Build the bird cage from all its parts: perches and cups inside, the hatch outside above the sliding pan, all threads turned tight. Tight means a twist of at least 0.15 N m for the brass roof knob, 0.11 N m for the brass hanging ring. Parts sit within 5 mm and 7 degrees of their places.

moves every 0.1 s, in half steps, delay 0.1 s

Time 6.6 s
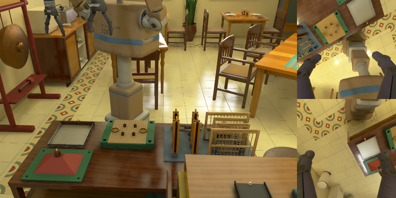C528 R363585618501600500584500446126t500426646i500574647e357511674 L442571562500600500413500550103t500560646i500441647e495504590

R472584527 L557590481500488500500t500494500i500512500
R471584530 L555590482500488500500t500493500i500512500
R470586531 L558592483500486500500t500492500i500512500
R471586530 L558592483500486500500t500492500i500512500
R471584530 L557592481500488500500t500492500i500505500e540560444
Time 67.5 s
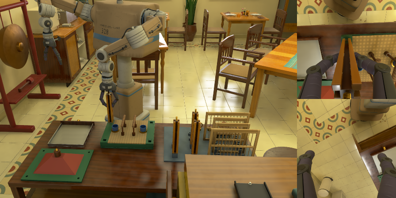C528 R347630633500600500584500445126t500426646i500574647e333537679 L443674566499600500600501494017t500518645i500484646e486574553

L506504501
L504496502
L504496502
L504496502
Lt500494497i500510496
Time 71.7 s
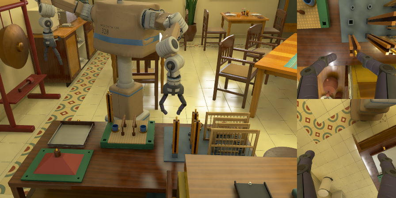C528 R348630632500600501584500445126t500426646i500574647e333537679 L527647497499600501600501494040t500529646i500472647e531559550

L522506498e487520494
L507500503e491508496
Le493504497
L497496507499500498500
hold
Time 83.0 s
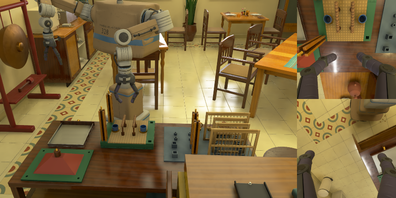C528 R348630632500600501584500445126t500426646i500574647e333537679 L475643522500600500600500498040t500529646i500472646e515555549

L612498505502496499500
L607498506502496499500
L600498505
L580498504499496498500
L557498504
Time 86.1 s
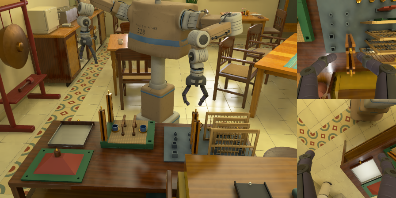C528 R404630637500600501579500438126t500426646i500574647e391537685 L554644515500600500600500494040t500529646i500472646e593558544

B496506498
hold
hold
hold
hold
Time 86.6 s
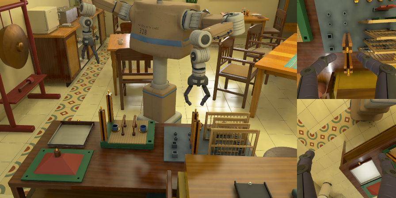C528 R406630638500600501578500438126t500426646i500574647e395537686 L555644514500600500600500493040t500529646i500472646e597558543

L504520502
L503544501
L500564500
L498576501498498501500
L499582503
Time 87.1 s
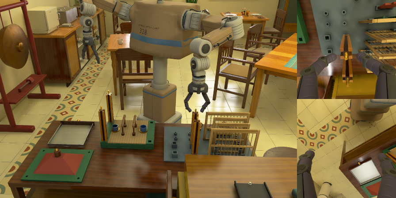C528 R406630637500600501578500438126t500426646i500574647e396537685 L556655514500600501600500493040t500529646i500472646e596562543

L502578503
R500498504 L502562503
L500544504
L500526504
L499514503
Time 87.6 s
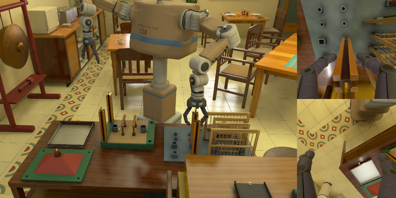C528 R406630637500600501578500438126t500426646i500574647e395537686 L556673514500600500600500494040t500529646i500472646e592571541

hold
hold
Lt500495500i500505500
hold
Lt500495500
Lt500495500i500505500
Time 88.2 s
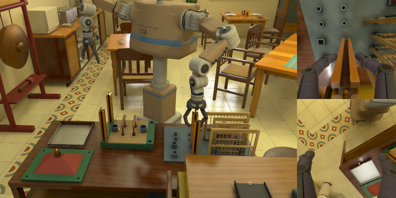C528 R406630638500600501578500438126t500426646i500574647e395537685 L556674514500600500600500494033t500525646i500475646e591572541

Lt500495500i500505500
Lt500495500
Lt500495500i500505500
Lt500499500i500502500
Lt500496498i500507497
Lt500493497i500512496
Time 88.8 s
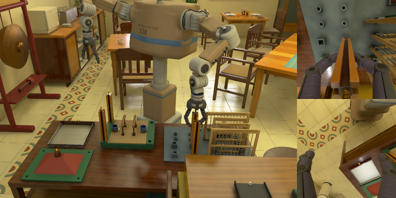C528 R406630638500600501578500438126t500426646i500574647e395537685 L556674514500600500600500494021t500519646i500481646e591572541

Lt500492497
Lt500492497i500512496
Lt500495498i500506498
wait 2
L499472503t500495499
L499446506e506470498
L490426514
L478424528i500507498
L456450551t500493497i500509497
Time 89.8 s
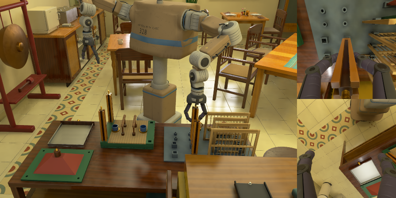C528 R406630637500600501578500438126t500426646i500574647e395537685 L555665515499600500600501494020t500518646i500481646e594567542

L439480569t500492497i500511496
L430496577t500491497i500513496
L427498579t500491497i500514495e444500486
L430498577t500490496i500516494e438498487
L431498579e431500489
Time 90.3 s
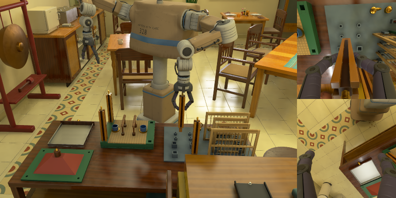C528 R406630637500600501578500438126t500426646i500574647e395537685 L539659531500600499600500494019t500518646i500482646e586565540

L431498579e422502492
L431498581e415504497
L430498580e411504502
L431500574e412508506
L428508562e410512511
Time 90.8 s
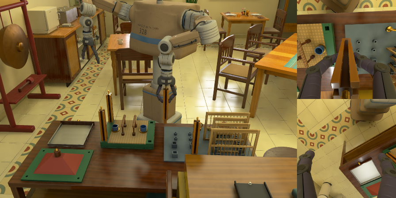C528 R406630638500600501578500438126t500426646i500574647e395537685 L520659552500600499600500494019t500517646i500482646e565565538

L430518546e416520520
L443520526e436518519
L460516511
L481510503
hold
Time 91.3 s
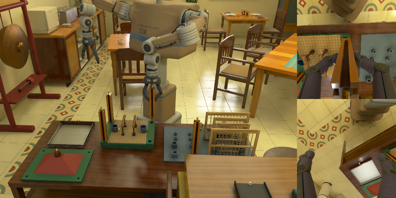C528 R406630638500600501578500438126t500426646i500574647e395537685 L503664562500600500600500494018t500517646i500482646e545569542

hold
hold
hold
hold
L504498500
L506498498
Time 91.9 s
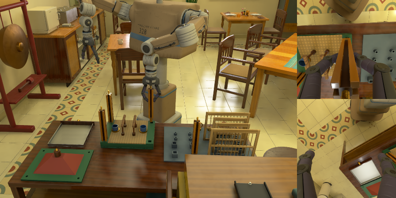C528 R406630638500600501578500438126t500426646i500574647e395537685 L502664562500600500600500494018t500517646i500482646e545569543

hold
hold
hold
L504500502
L504506502
L504508502
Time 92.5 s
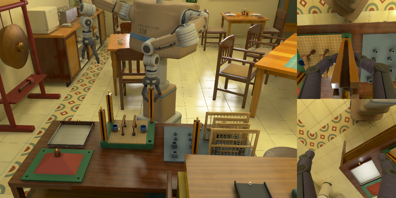C528 R406630638500600501578500438126t500426646i500574647e395537685 L503665562500600500600500494018t500517646i500482646e545570542

L504508502
L506508501
L506510501
L506514501
L506516501
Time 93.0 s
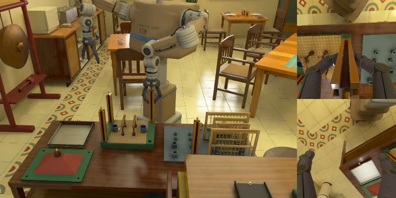C528 R406630638500600501578500438126t500426646i500574647e395537685 L503667562500600500600500494018t500517646i500482646e545572542

L506520501
L506522501
L506524501
L506524501
L506526501
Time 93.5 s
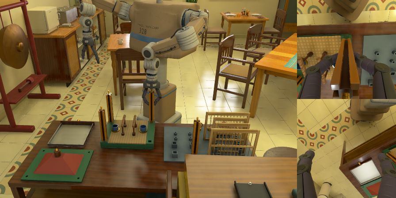C528 R406630638500600500578500438126t500426646i500574647e395537685 L503670562500600500600500494018t500517645i500483646e545574543

L506526501
L506526501
L506526501
L508524502
L508520502
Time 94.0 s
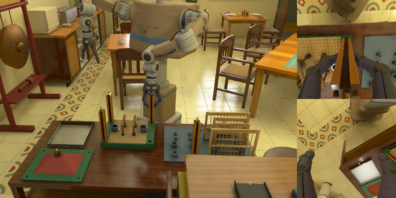C528 R406630638500600501578500438126t500426646i500574647e395537685 L503674562500600500600500494017t500517645i500483645e545576543

L508518502500500500500
L507514503
L506504501
L503496501
L503496501
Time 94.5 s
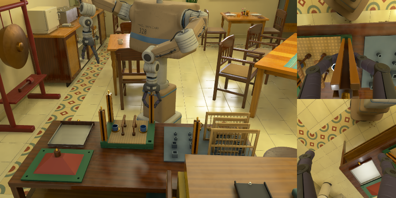C528 R406631638500600501578500438126t500426646i500574647e395537685 L503674562499600500600501494018t500517645i500483646e545576543

hold
hold
L504496502t500492497i500512496
L502494503t500499499i500503498
Lt500508500i500493500
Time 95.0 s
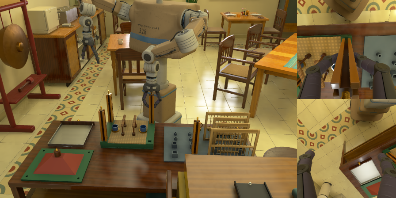C528 R406630638500600501578500438126t500426646i500574647e395537686 L503674562500600500600500494018t500518645i500483646e545576543

L503492501t500511501i500490501
Lt500510501i500489501
Lt500505500i500494500
Lt500501500i500498500
L501498502
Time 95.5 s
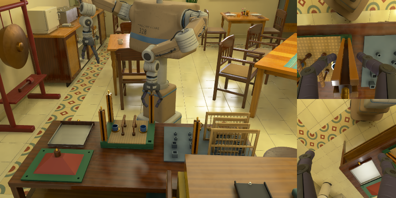C528 R406630638500600501578500438126t500426646i500574647e395537686 L503673562500600500600500494041t500529646i500472646e545576543

L502494503
L504472502
L503444501e504462495
L503418501e506442494
L503402501e504422500
L505394497e511408503
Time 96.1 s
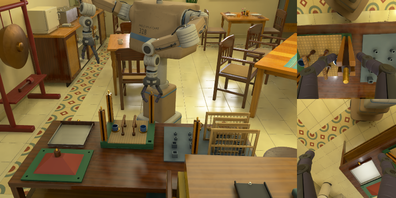C528 R406630638500600501578500438126t500426646i500574647e395537686 L503662562499600499600501494040t500529646i500472647e546568542

L513400487e520406506
L533440458e544440498
L552476429e566476489
L563496413
L567500411
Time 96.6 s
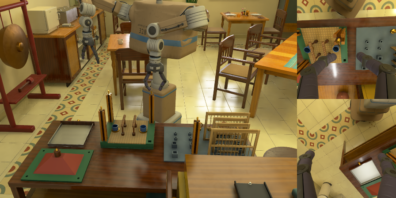C528 R406631638501600501578500438126t500426646i500574647e395537686 L509643554499600500600501494040t500529646i500472647e557550541

L565500412
L563500413
L563500416499500498500
L561500417
L562500414
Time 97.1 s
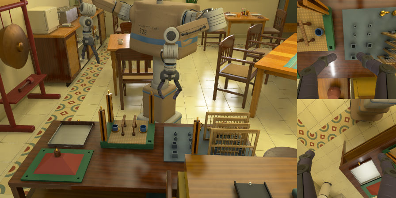C528 R406630638500600501578500438126t500426646i500574647e395537686 L526644529499600501600501494040t500529646i500472647e575552540

L560500415
L563502416
L563502416
L561502421
L561504431
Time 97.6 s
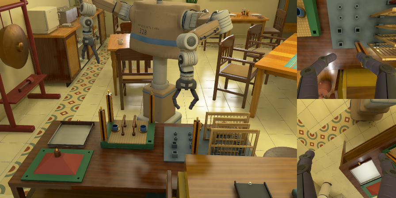C528 R406630637500600501578500438126t500426646i500574647e395537686 L543645506499600501600501494040t500529646i500472647e580555540

L552510455
L539514483
L522510498
hold
L500496504
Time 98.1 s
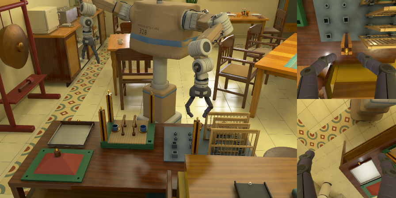C528 R406630637500600501578500438126t500426646i500574647e395537686 L555648495500600500600500494040t500529646i500472647e581558539

hold
hold
hold
L499496506
L497496507
hold
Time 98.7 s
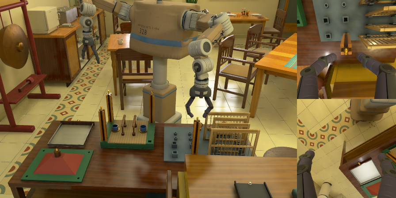C528 R406630637500600501578500438126t500426646i500574647e395537686 L555648495500600500600500494040t500529646i500472647e581558539

hold
hold
L502524506
L503552505499502498500e487540494
L502576503e481558493
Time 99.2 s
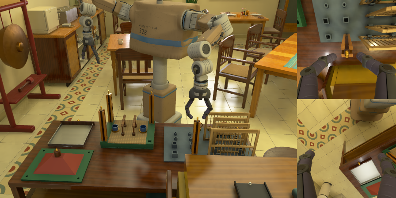C528 R406630638500600501578500438126t500426646i500574647e395537686 L555652495500600500600500494040t500529646i500472647e581559539

L500588504500500500500e473560495
L500580504
L500560504
L502538503
L500522504
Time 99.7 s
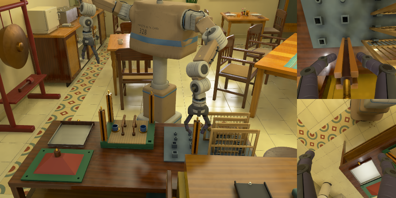C528 R406630637500600501578500438126t500426646i500574647e395537686 L555672495501600501600499494040t500529646i500472647e576573538

L500506504
hold
hold
Lt500495500i500505500
hold
Lt500495500i500505500
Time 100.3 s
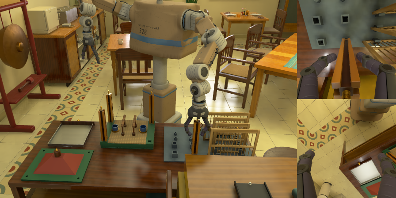C528 R406630638500600501578500438126t500426646i500574647e395537686 L555674495500600500600500494038t500527646i500473647e575575538

Lt500495500i500505500
Lt500495500i500505500
Lt500495500i500505500
Lt500495500i500505500
Lt500498499i500503499
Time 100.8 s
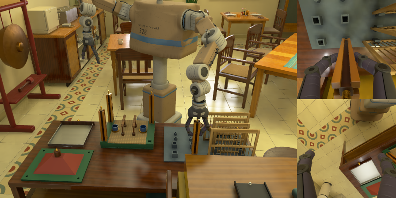C528 R406630638500600501578500438126t500426646i500574647e395537686 L555674495501600500600499494022t500519646i500480647e575575538

Lt500495498i500508497
Lt500491496i500513495
Lt500490496i500515494
Lt500489496
Lt500491497i500512496
Lt500495498i500507498
Lt500496499
L499494503i500507498
L499472503
L499448506
L490430511
L474422519t500494498
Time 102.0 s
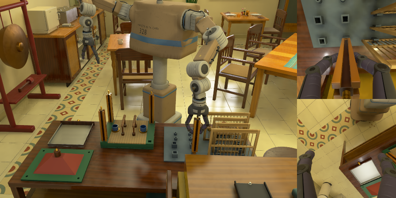C528 R406630637500600501578500438126t500426646i500574647e395537686 L555669495500600500600500494020t500518646i500482646e577572538

L445446530t500493497i500509497
L421478540t500492497i500511496
L410496545t500491497i500513496
L411498546t500490497i500514495
L409498548t500489496i500515494e436500503
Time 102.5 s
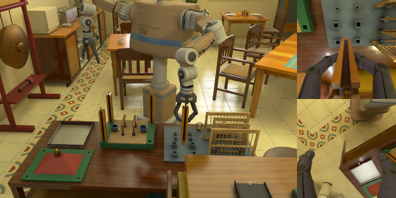C528 R406630637500600501578500438126t500426646i500574647e395537685 L539659502501600500600499494019t500518646i500482646e573566538

L409498548e429498504
L411498546
L412500544i500515494
L414508535
L422518526
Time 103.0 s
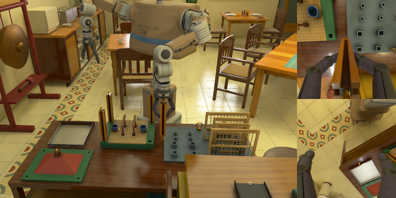C528 R406630638500600501578500438126t500426646i500574647e395537686 L514659514501600500600499494018t500517646i500482646e556566539

L438520518
L461516510
L482508505
hold
hold
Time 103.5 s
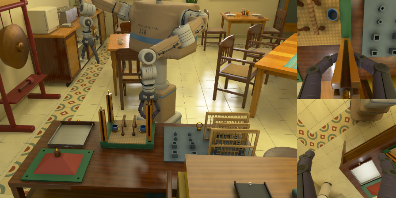C528 R406630638500600501578500438126t500426646i500574647e395537686 L499664517501600500600499494018t500517646i500482646e541571544

hold
hold
hold
L506498501
L507498500
hold
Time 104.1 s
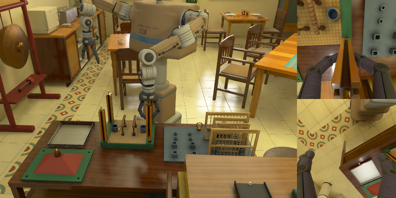C528 R406630638500600501578500438126t500426646i500574647e395537686 L499665517501600500600499494018t500517646i500482646e541571544

hold
hold
L508500505
L508504505
L508506505
L505508504
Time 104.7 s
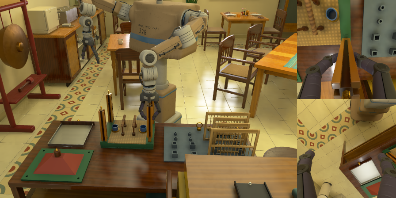C528 R406630638500600501578500438126t500426646i500574647e395537686 L500666517501600500600499494018t500517646i500482646e542572544

L505510504
L505512504
L506514506
L506518506
L505522504
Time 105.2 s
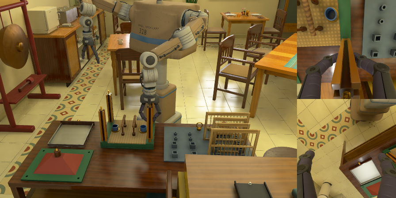C528 R406630638500600500578500438126t500426646i500574647e395537686 L500668517500600500600500494018t500517646i500483646e542574544

L505524504
L507526503
L507528503
L508530505
L508530505
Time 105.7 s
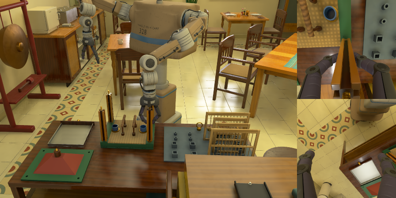C528 R406630638500600501578500438126t500426646i500574647e395537685 L500672517500600500600500494018t500517646i500483646e540576545

L508530505
L508528505
L509526506
hold
L510522505
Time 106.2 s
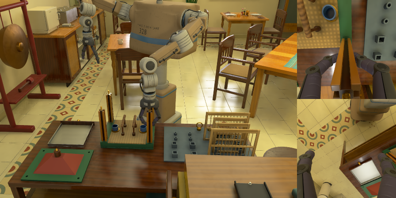C528 R406630638500600500578500438126t500426646i500574647e395537685 L500674517500600499600500494017t500517645i500483645e539578546

L508514505
L507506503
L505496504
L505496504
L505496504
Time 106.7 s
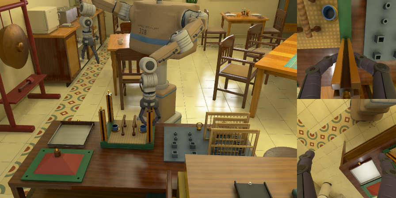C528 R406630637500600501578500438126t500426646i500574647e396537685 L500674517501600500600499494018t500517646i500483646e539578546

hold
hold
Lt500490496
L505494504t500495498i500509497
L505492504t500504500i500498500
L504492502t500510500i500491500
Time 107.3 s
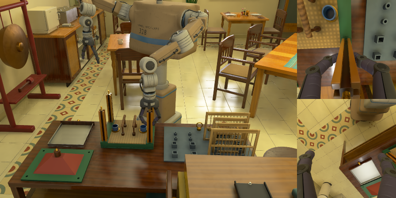C528 R406630638500600501578500438126t500426646i500574647e395537686 L500674517501600500600499494018t500517646i500482646e540578545

Lt500511500i500490500
Li500491500
Lt500503500i500496500
hold
L505494504
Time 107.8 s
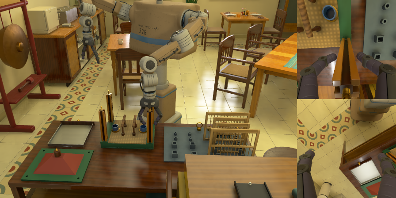C528 R406630638500600501578500438126t500426646i500574647e395537686 L500673517501600500600499494041t500529646i500472646e540577545

L505474504
L502450503
L504424502
L505412504e507444493
L505408504e504442500
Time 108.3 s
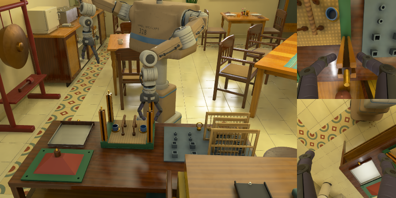C528 R406630638500600501578500438126t500426646i500574647e395537686 L500664517500600500600500494041t500529646i500472646e543571543

L502414503e499444503
L502432503e493454507
L504450502e493466507
L505476504
hold
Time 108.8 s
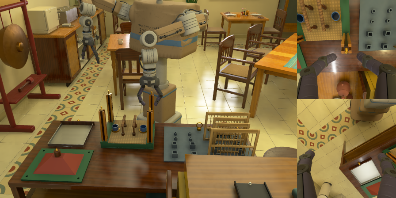C528 R406630638500600501578500438126t500426646i500574647e395537686 L500644517500600500600500494041t500529646i500472646e545557543

L504498502
hold
B500501501
B498504511
B494508528
